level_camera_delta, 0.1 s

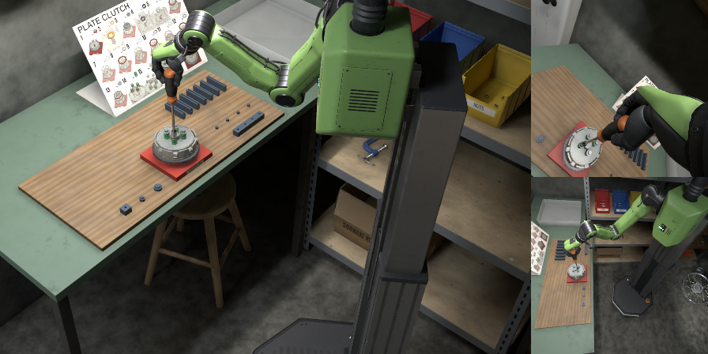R -209 1156 1581, 6 99 9, -85 0 52, 22, tips 13 27 124, 23 65 125, 6 64 125, -10 42 56. Base. Camera 2317, 3 69 73, 100 -4 0

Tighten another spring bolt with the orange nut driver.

R501499501496509503485t507538483i498480493m500481491r500500500
